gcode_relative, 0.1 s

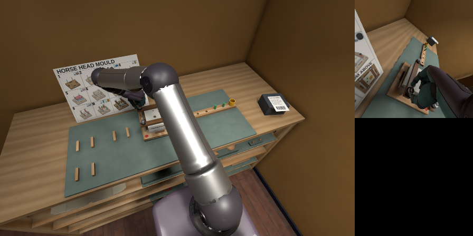R 627 130 131, 0 0 -100, -8 -100 0, 9, tips 5 30 123, 18 62 125, 7 44 68, -10 41 61, -22 40 55. Base. Camera 16 130 751, 59 -20 -79, -32 -95 0

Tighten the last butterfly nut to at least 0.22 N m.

G91 G1 X-0.3 Y0.1 Z0.1 A0.0 B-0.2 C9.6 S0.0
M100 (thumb) -0.7 -1.9 0.5
M100 (index) -0.2 1.6 0.5
M100 (middle) 0.0 0.2 1.4
M100 (ring) -0.3 0.3 1.4
M100 (little) 0.7 0.0 1.0
